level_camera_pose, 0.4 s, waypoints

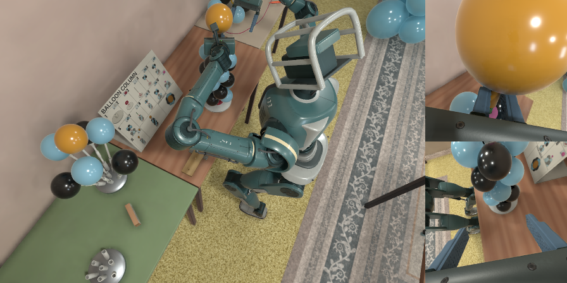R 129 802 997, -27 80 -54, -89 1 46, 91. L 25 718 839, -2 31 95, 100 0 2, 15. Base. Camera 1144, 0 89 46, 100 0 0
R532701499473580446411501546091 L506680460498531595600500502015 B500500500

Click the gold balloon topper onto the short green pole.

R532700499472580446411501546091 L506682459500531595600500500000 B499500500
